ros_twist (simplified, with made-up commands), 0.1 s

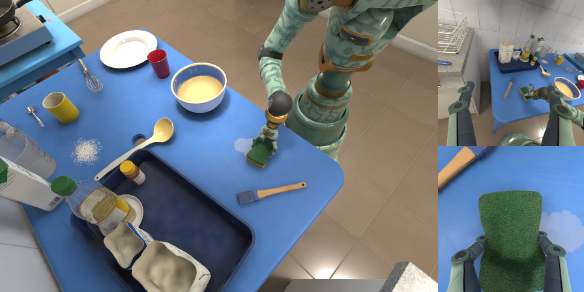R 292 -287 737, 42 -26 -87, -53 -85 0, 40, tips 0 -26 97, 0 25 98. L 341 14 1124, 41 -83 -38, -86 -49 16, 83, tips 0 50 96, 0 -49 97. Camera 651 -370 1397, -50 -7 -86, -2 100 -7

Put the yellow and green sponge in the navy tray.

right_twist: {linear: {x: 0.056, y: -0.034, z: 0.080}, angular: {x: 0.00, y: 0.00, z: 0.00}}
right_gripper: {position: 0.025}
right_thumb: {thumb_x: 0.000, thumb_y: 0.000, thumb_z: 0.000}
right_index: {index_x: 0.000, index_y: 0.000, index_z: 0.000}
left_twist: {linear: {x: 0.000, y: 0.000, z: 0.000}, angular: {x: 0.00, y: 0.00, z: 0.00}}
left_gripper: {position: 0.083}
left_thumb: {thumb_x: 0.000, thumb_y: 0.000, thumb_z: 0.000}
left_index: {index_x: 0.000, index_y: 0.000, index_z: 0.000}
